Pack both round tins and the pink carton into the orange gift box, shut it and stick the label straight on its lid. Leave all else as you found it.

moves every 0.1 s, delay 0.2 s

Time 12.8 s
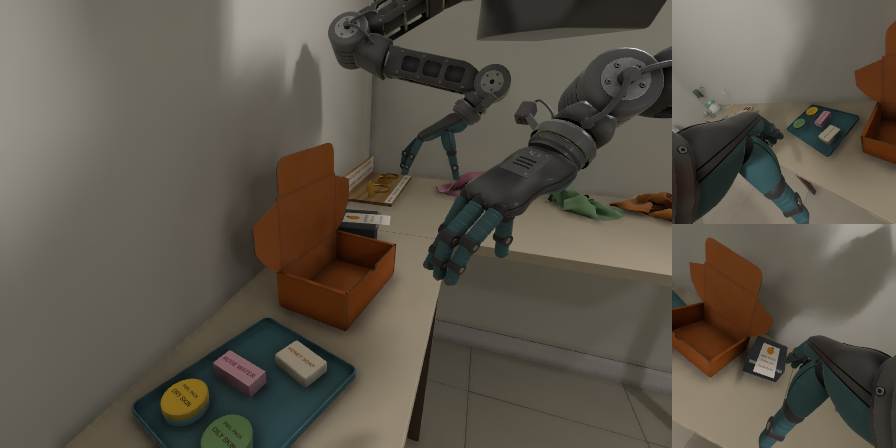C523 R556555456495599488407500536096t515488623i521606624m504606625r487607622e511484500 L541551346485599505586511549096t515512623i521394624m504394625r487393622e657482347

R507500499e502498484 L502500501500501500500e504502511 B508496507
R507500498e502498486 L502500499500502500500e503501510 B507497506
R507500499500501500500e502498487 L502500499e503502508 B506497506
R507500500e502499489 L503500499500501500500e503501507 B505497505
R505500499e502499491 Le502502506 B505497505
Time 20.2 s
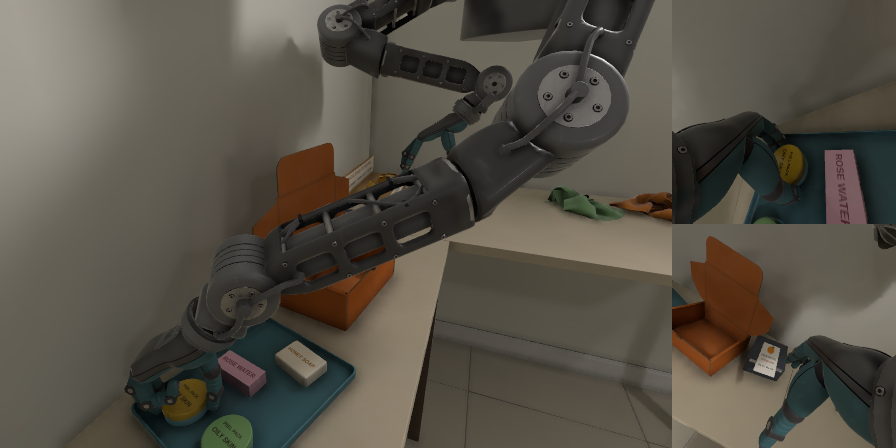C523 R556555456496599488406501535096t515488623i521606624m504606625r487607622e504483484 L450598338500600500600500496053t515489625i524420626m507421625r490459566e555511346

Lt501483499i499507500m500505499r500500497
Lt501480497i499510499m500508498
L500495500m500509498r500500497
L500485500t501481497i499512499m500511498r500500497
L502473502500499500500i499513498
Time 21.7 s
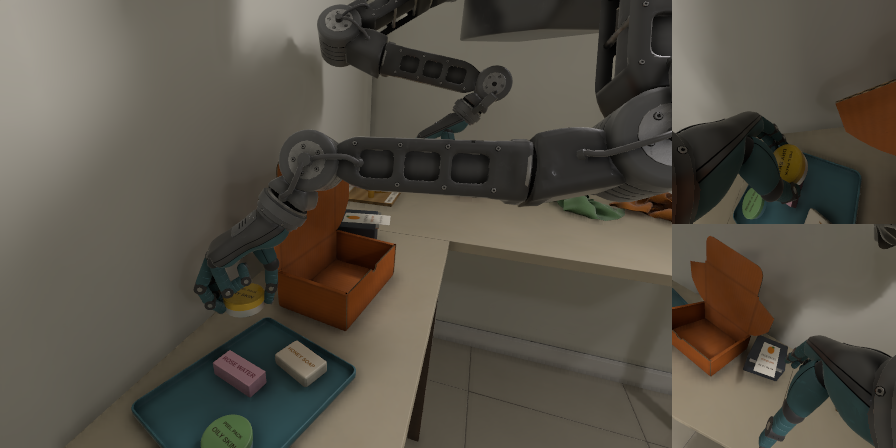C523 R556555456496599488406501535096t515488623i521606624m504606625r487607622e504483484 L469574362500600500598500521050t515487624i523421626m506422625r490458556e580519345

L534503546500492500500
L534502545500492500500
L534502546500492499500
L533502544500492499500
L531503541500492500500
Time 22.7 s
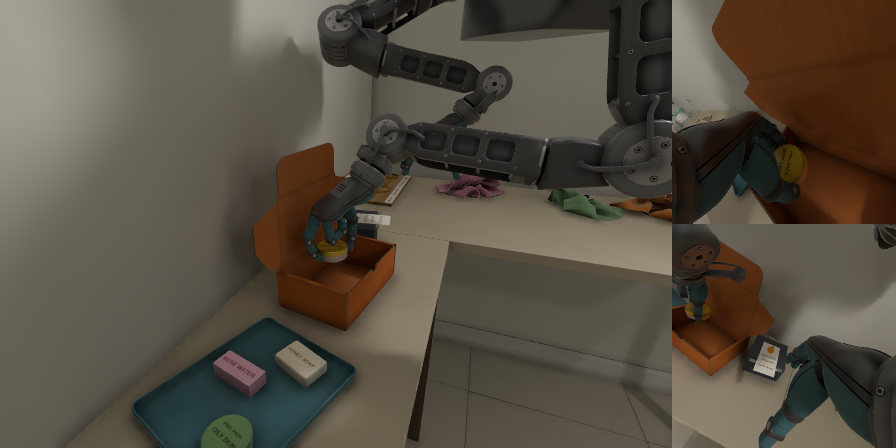C523 R556555456496599488406501535096t515488623i521606624m504606625r487607622e504483484 L499576402500600500589500545050t515487624i523421626m506422625r490458556e604526372

L500500500
hold
L500501500
L500510500e498500497
L500520499500499500500
L500531498
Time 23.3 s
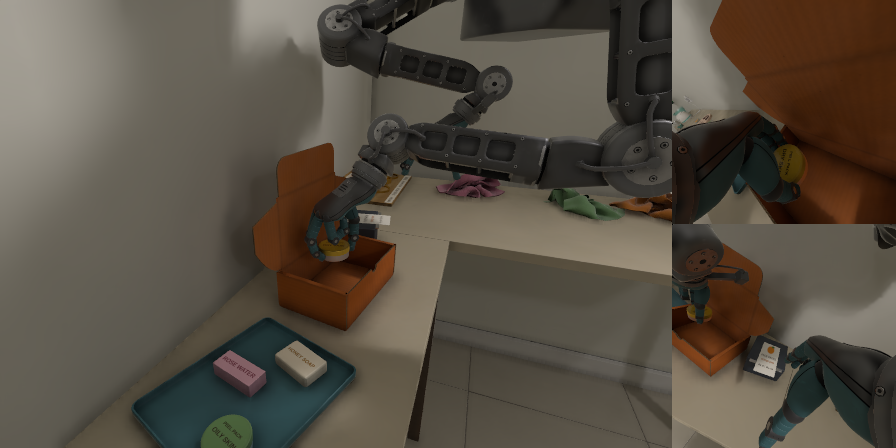C523 R556555456496599488406501535096t515488623i521606624m504606625r487607622e504483484 L499577403500600500589500545050t515487624i523421626m506422625r490458556e604526373

L499536499e495501500
L499537499e491501495
L499533498e488501490
L500525498e491500492
L500516499e495500497
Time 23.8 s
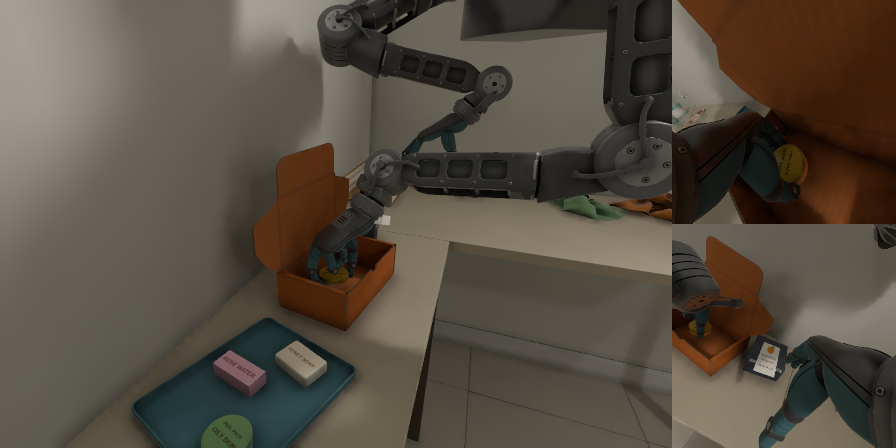C523 R556555456496599488406500535096t515488623i521606624m504606625r487607622e504483484 L499593402500600500589500546050t515487624i523421626m506422625r490458556e602527372

L501507500e498500500
hold
L500500500t500481497i499511498m501509498r500499500
hold
hold
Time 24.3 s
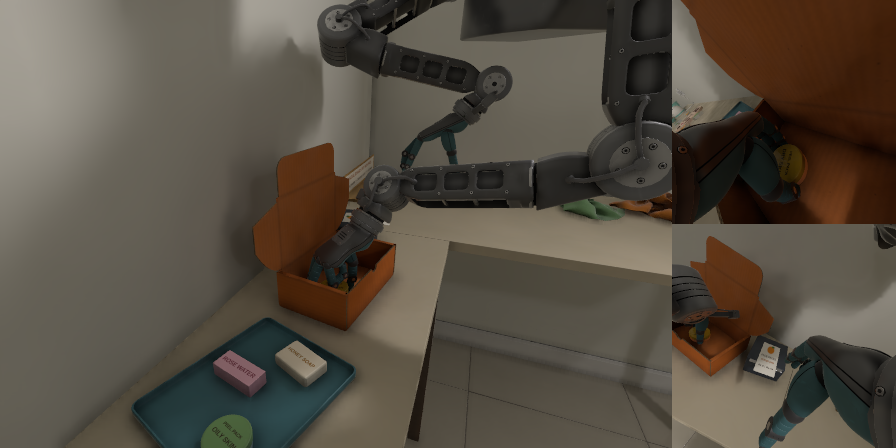C523 R556555456496599488406501535096t515488623i521606624m504606625r487607622e504483484 L499599402500600500589500546050t515487624i523422626m506422625r490458556e599527370

Lt500490499i500505499m500505499
Lt501500500i500499500m499500500r500501500
Lt501502500i500497500m499498500
Lt501503500i499496500m500496500
Lt501509500i500490500m500488500r500501502
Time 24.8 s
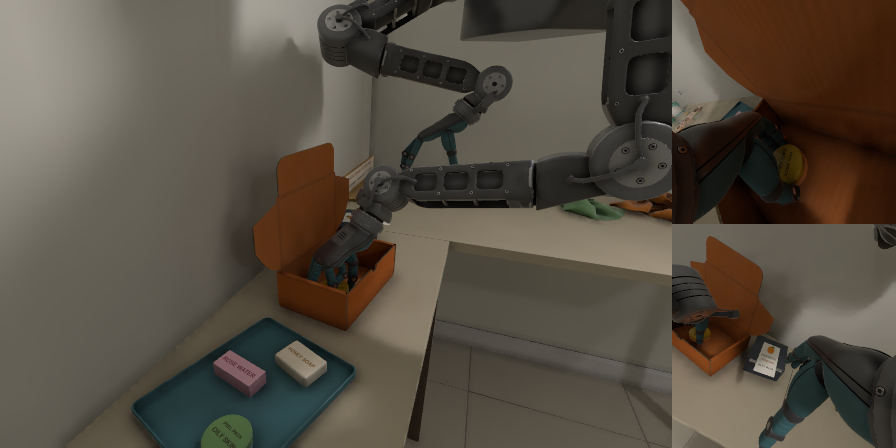C523 R556555456496599488406501535096t515488623i521606624m504606625r487607622e504483484 L499599402500600500589500546052t514489624i524421625m506422625r490457556e599527370

Lt500509500i500490500m500488500r500501505
Lt500506500i500493500m500492500r500501505
Lt500501500i500498500m500498500r500501506
L500495500r500501505
L500485500r500501504
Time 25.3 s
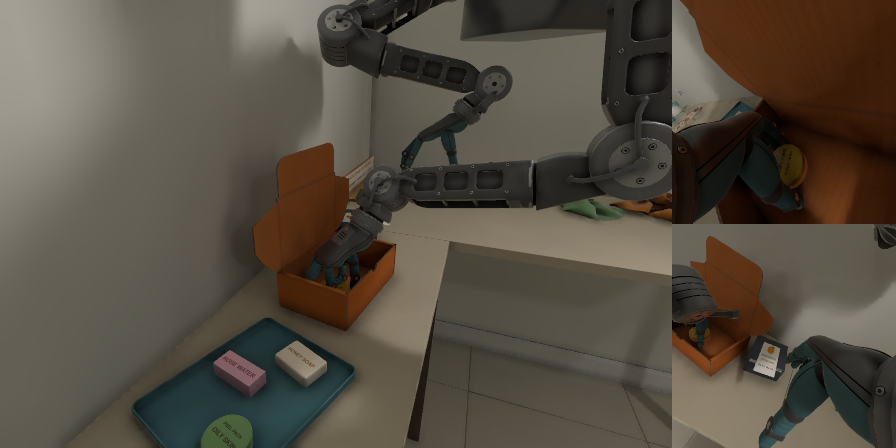C523 R556555456496599488406501535096t515488623i521606624m504606625r487607622e504483484 L499599402500600500589500546073t515497624i523410625m506409626r490459561e599527370

L501472500
L501459501r500500501
L501451498r500500501
L498449492500502500500e502497488
L493460479500504500500e497495478
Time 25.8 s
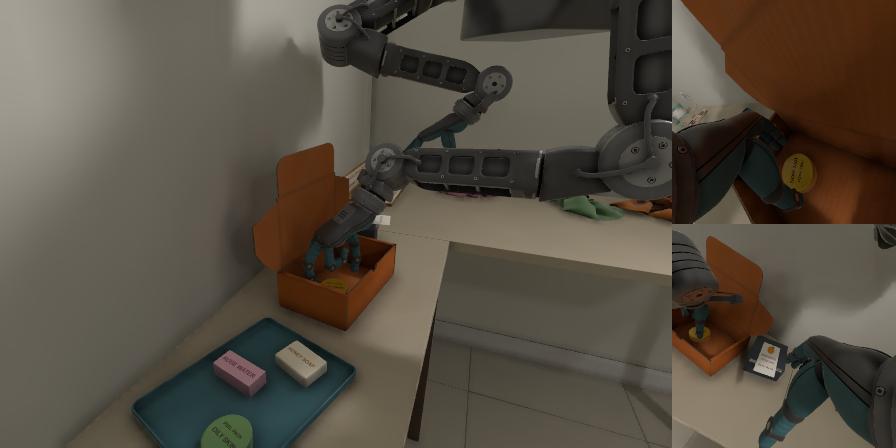C523 R556555456496599488406501535096t515488623i521606624m504606625r487607622e504483484 L499586402500600500589500546072t515497624i524410625m506409626r490460565e601526369

L486481463500507500500
L480498451500509500500
L478505446500510500500
L478507447500510500500
L479508447500510500500
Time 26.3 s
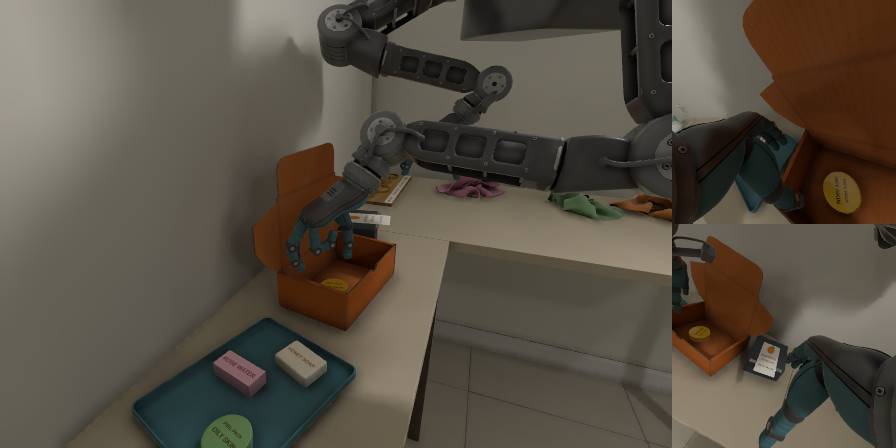C523 R556555456496599488406501535096t515488623i521606624m504606625r487607622e504483484 L493574386500600500593500536072t515497624i524410625m506409626r490460566e600523357

L479508447500510500500
L478507447500510500500
L478508447500510500500
L478508447500510500500
L479508447500509500500
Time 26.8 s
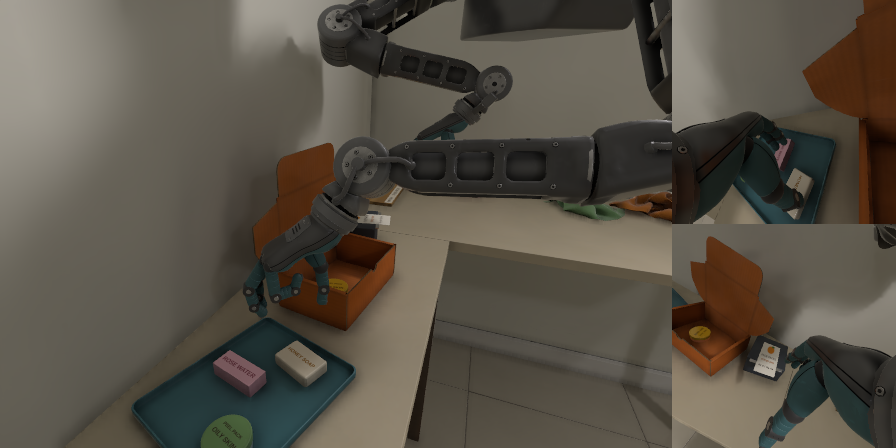C523 R556555456496599488406501535096t515488623i521606624m504606625r487607622e504483484 L482578360500600500598500519072t515497624i524410625m506409626r490460566e594515339

L479507448500509500500
L480507450500509500500
L480506452500509501500
L484506460500507501500
L489504472500505500500
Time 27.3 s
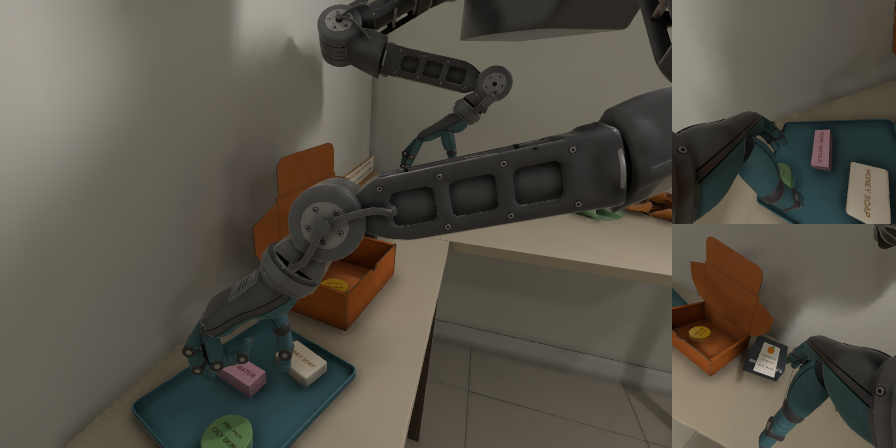C523 R556555456496599488406500535096t515488623i521606624m504606625r487607622e504483484 L472581333500600500600500502072t515497624i524410625m506409626r490460566e583505327

L494503485500503500500
L497501494
hold
hold
hold
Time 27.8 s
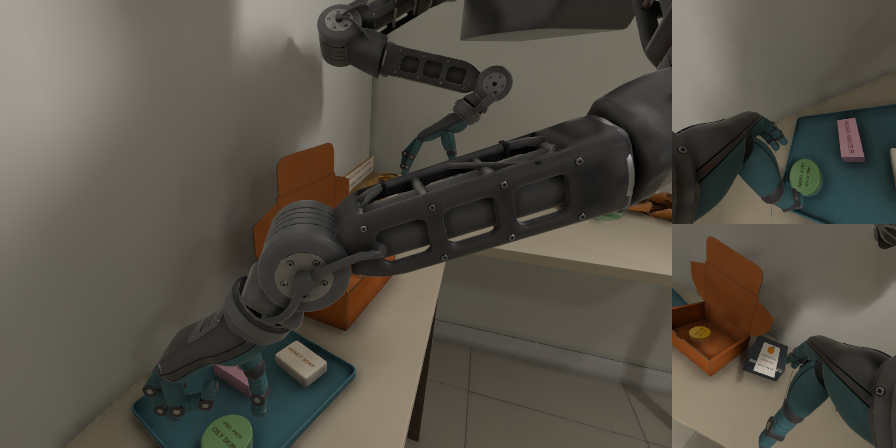C523 R556555456496599488406501535096t515488623i521606624m504606625r487607622e504483484 L467583323500600500600500496072t515497624i524410625m506409626r490460566e576501324

L501507501
L501515501
L501522503
L501524503
L501523502
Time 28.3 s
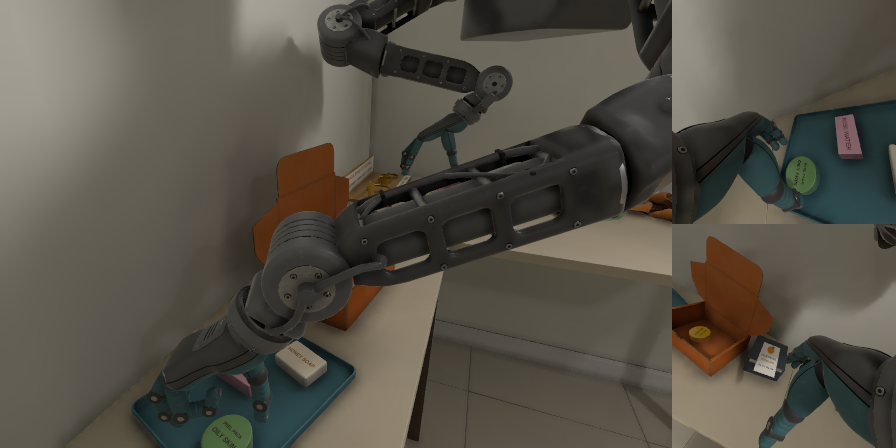C523 R556555456496599488406501535096t515488623i521606624m504606625r487607622e504483484 L468587323500600500600500496072t515497624i524410625m506409626r490460566e575502325

L501520501500501500500
L500515500
L500512499
L500507499
hold
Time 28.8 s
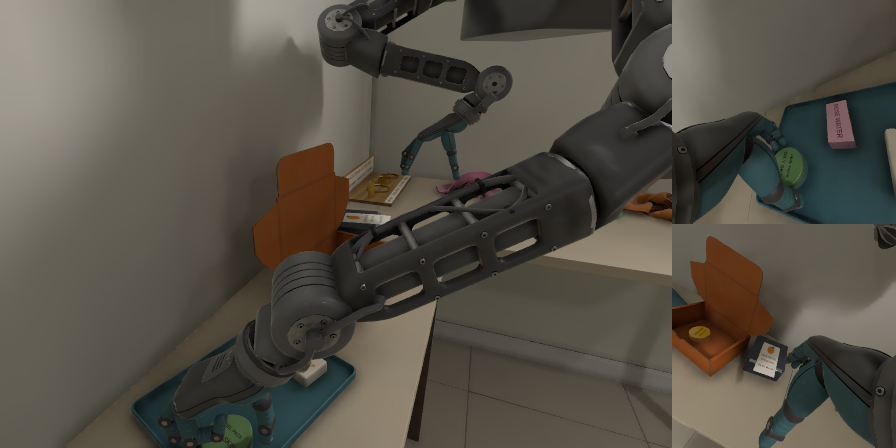C523 R556555456496599488406500535096t515488623i521606624m504606625r487607622e504483484 L468597324500600500600500495072t515497624i524410625m506409626r490460566e571506330

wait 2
Lt500495500i500505500m501505500
hold
Li500505500m500505500
Lt500496500i500505500m500505500
Lt500496500i500505500m500505500
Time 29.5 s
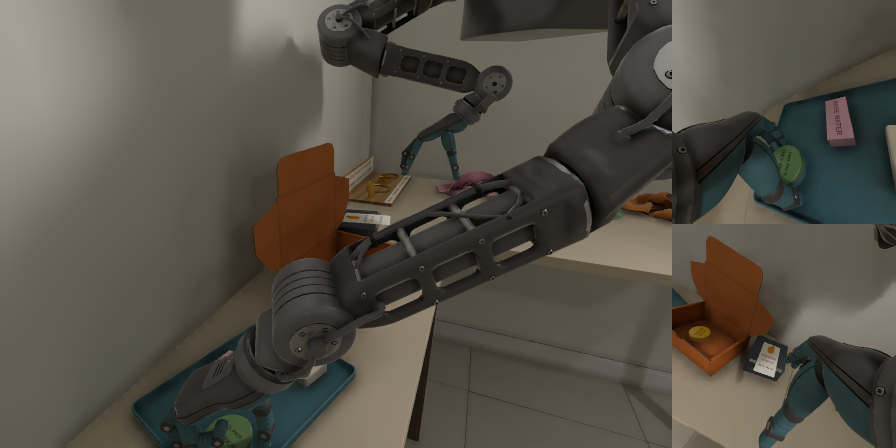C523 R556555456496599488406501535096t515488623i521606624m504606625r487607622e504483484 L468598324500600500600500495065t515493624i524413625m507413626r490460566e571507331

Lt500496500i500505500m500505500
Lt500496500i500505500m500506500
Lt500501500i500505500m500506500
Lt500497500i500501500m500502499
Lt501488499i500503500m500503499r500499498
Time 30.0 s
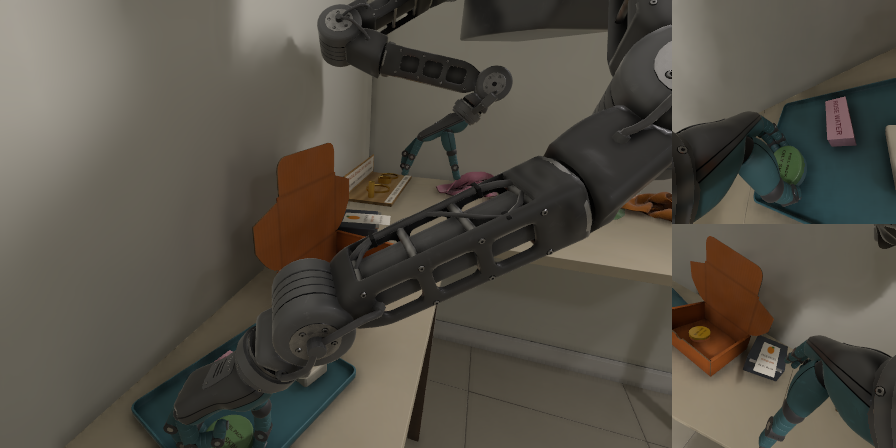C523 R556555456496599488406501535096t515488623i521606624m504606625r487607622e504483484 L468598324500600500600500495054t515489624i524420625m506420626r490460566e571507331

Lt501479498i499506499m500505498r500500497
Lt501480497i499508499m500508498r500500497
L500495500t501480497i499511498m500511497r500500497
L500485500r500500497
L500473503500499500500m499511498r500500497
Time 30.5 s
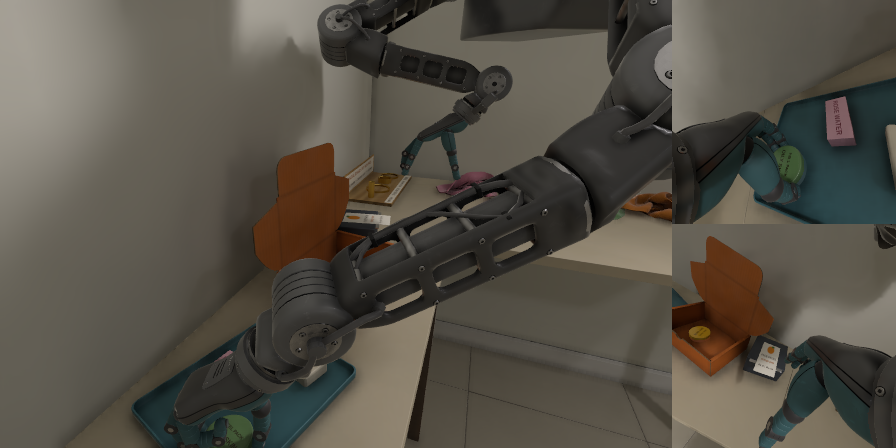C523 R556555456496599488406501535096t515488623i521606624m504606625r487607622e504483484 L468598324500600500600500495051t515487624i524421625m507420625r490460563e571507331

L502463507500497499500r500500497
L507460518500494499500
L511462530500491500500i499509499r500499497
L516469541500489500500
L518478547500489500500
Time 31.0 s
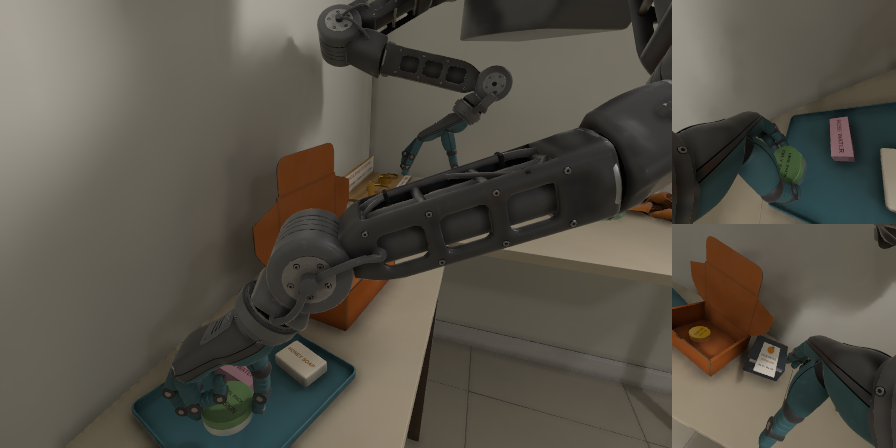C523 R556555456496599488406501535096t515488623i521606624m504606625r487607622e504483484 L469584327500600499600500499051t515488624i524422625m506422625r490460559e577503325

L519487550500490500500t501480497m500509498r500499499
L519494552501491500500e516517518
L520499553501493500500
L520501553500494500500
L520503553500494500500
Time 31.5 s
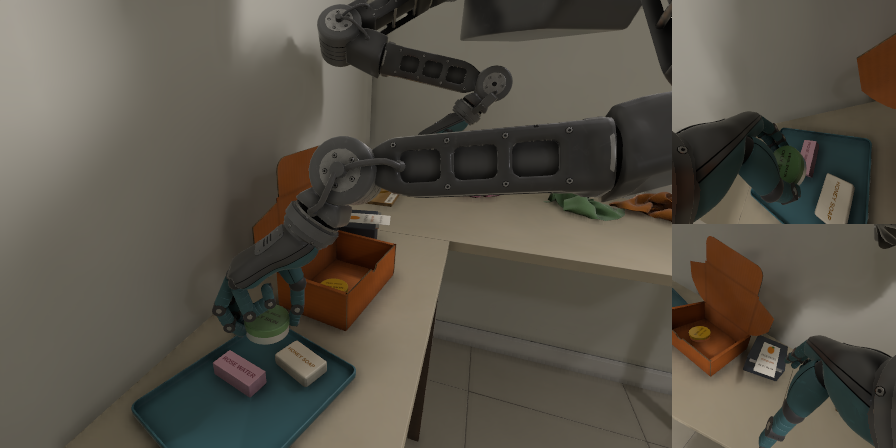C523 R556555456496599488406501535096t515488623i521606624m504606625r487607622e504483484 L478574350500600499599500517051t515487624i523422625m506421625r490458556e589509330

L520503553500493500500
L520502552500494499500
L520502552500494499500
L520502553500494500500e507515533
L520502553500494500500
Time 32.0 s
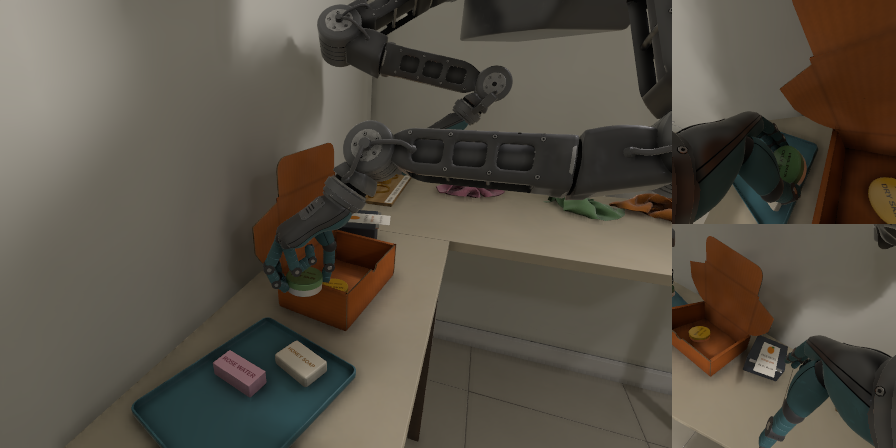C523 R556555456496599488406501535096t515488623i521606624m504606625r487607622e504483484 L488575376500600500596500528051t515487624i523422625m506421625r490458556e595519345

L520502552500494500500
L520502552500494500500
L520502551500494500500
L518502547500494500500e504506534
L514501538500495499500e499504523
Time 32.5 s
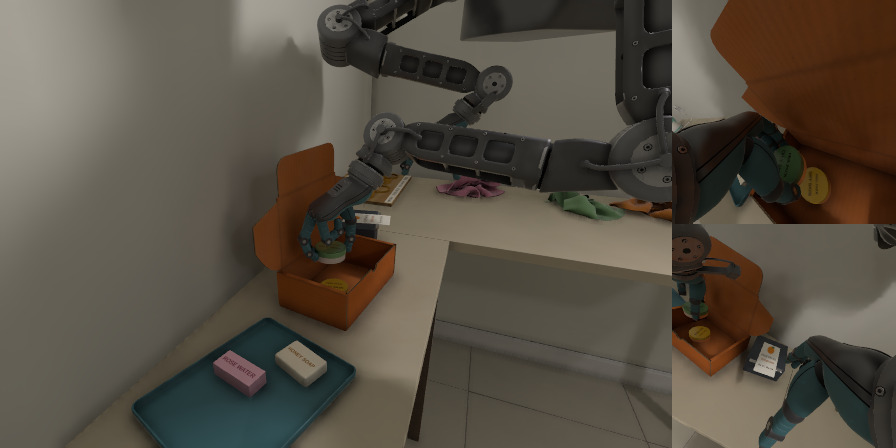C523 R556555456496599488406501535096t515488623i521606624m504606625r487607622e504483484 L498576403500600500592500539051t515487624i523422625m506421625r490458556e599525363

L510501527500497499500e493502509
L506500515500498500500e492501500
Le495501497
L501501501
hold
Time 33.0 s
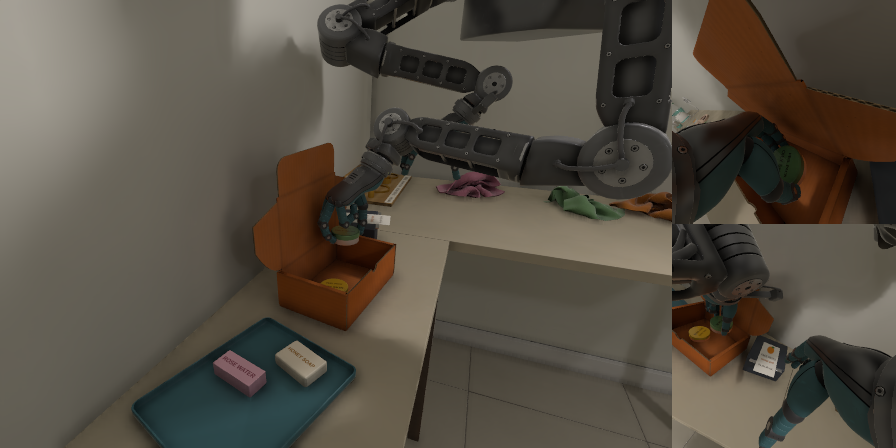C523 R556555456496599488406500535096t515488623i521606624m504606625r487607622e504483484 L505576420500600499589500545051t515487624i523422625m506421625r490458556e598527373

hold
L500509499
L500520499
L500531498
L500537498
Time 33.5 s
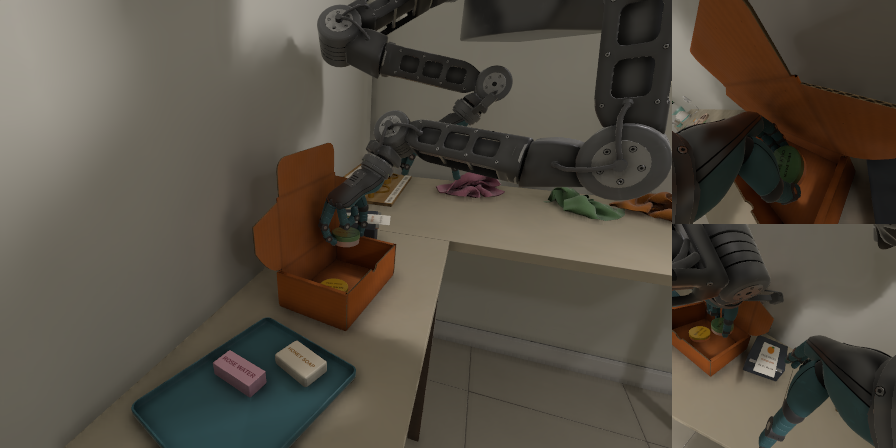C523 R556555456496599488406501535096t515488623i521606624m504606625r487607622e504483484 L505579420500600499589500546051t515487624i523422625m506421625r490458556e598527373

L500537498
L500532498500499501500e495500501
L499524499
L499516499t500480497r500499499
L500508500
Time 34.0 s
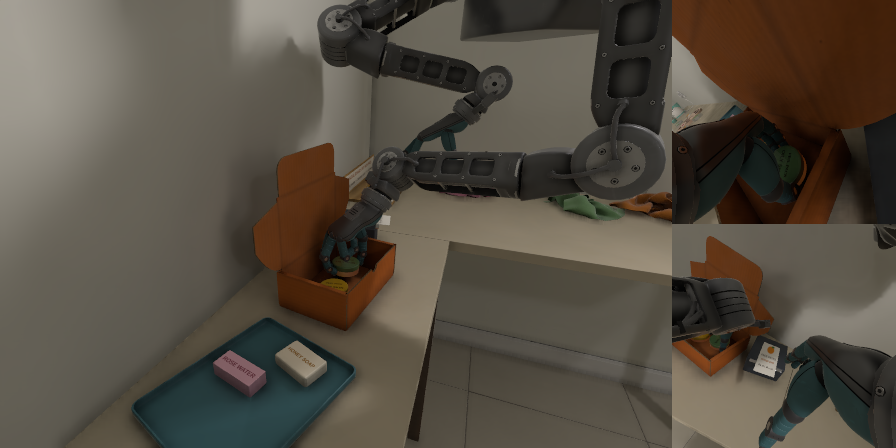C523 R556555456496599488406501535096t515488623i521606624m504606625r487607622e504483484 L505596420500600499589501546051t515487624i523422625m506421625r490458556e597528374

hold
hold
Lt500485498i500507499m500507499
Lt500495500i500502500m500502500
Lt500501500i500499500m500499500
Lt500503500i500497500m500497500
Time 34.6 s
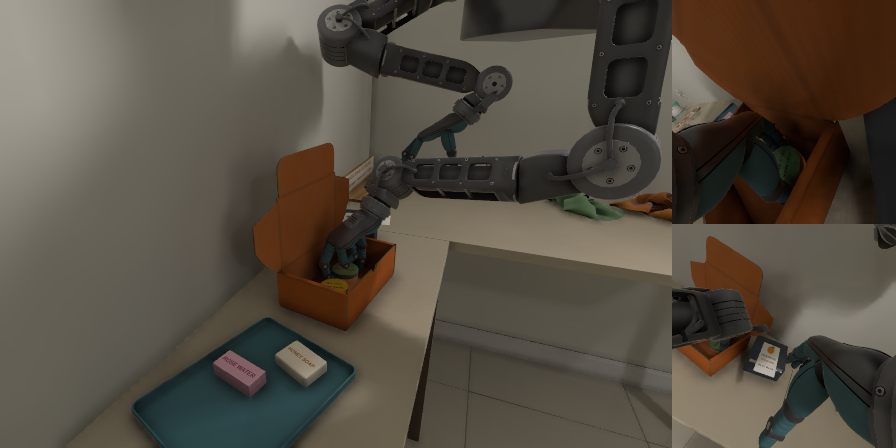C523 R556555456496599488406501535096t515488623i521606624m504606625r487607622e504483484 L504598420499600500589501546051t514487624i523422625m506421625r490457555e596528374

Lt500505500i500495500m500495500
Lt501516500i500483500m500483500r500502504
Lt501517500m500481500r500503506
Lt501512500i500487500r500502508
Li500494500
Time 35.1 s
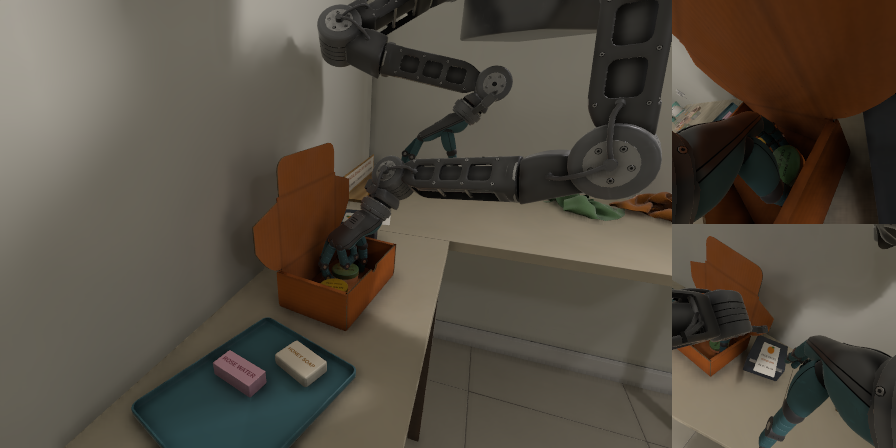C523 R556555456496599488406501535096t515488623i521606624m504606625r487607622e504483484 L505599420499600499589501546066t514495625i524414626m506413626r490457556e596528374

Lm500499500r500500504
L500498500
L500490500r500500502
L500480500
L500467500
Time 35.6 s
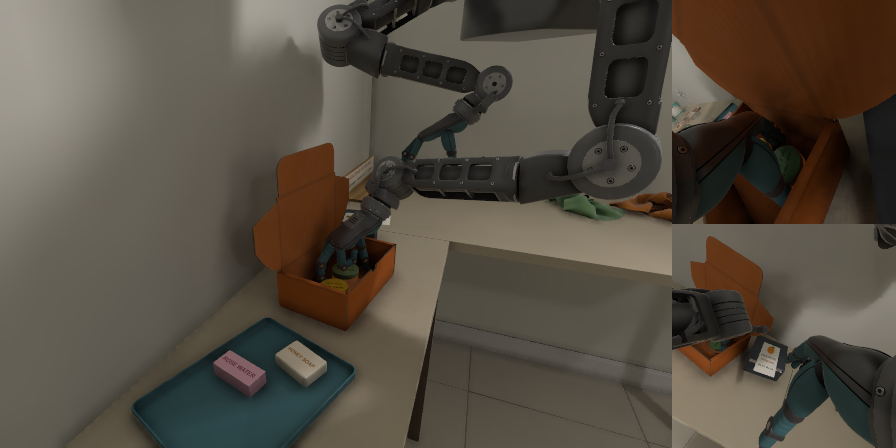C523 R556555456496599488406501535096t515488623i521606624m504606625r487607622e504483484 L505598420499600499589501546092t515507625i524400625m506399626r490460565e596528374

L501457500
L500450497500502500500e503498491
L498452490500504499500e500498485
L490469474499509499500e496495472
L483489459499513500500e494491459
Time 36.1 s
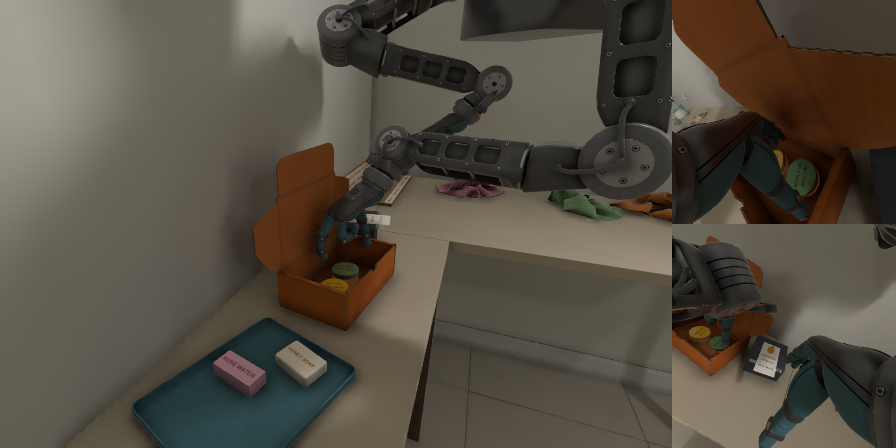C523 R556555456496599488406501535096t515488623i521606624m504606625r487607622e504483484 L505581419499600500589501546092t515507625i524400625m506400626r490460566e599527372

L478503450500516500500
L476507449500516500500
L475509451500517500500
L475509452500518500500
L474508451501520500500
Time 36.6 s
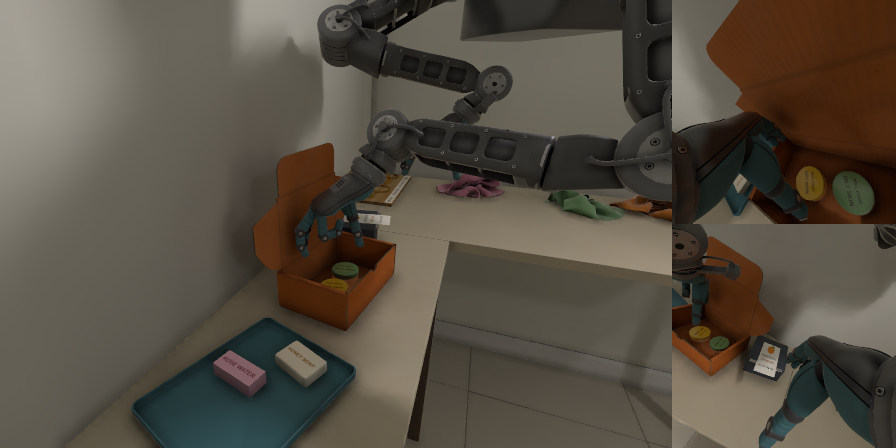C523 R556555456496599488406501535096t515488623i521606624m504606625r487607622e504483484 L497575400500600499597500525092t515507625i524400625m506400626r490460566e596522352

L472508452501521500500
L471508453500522500500
L471508455500523500500
L471507457501523500500
L471506458501523499500
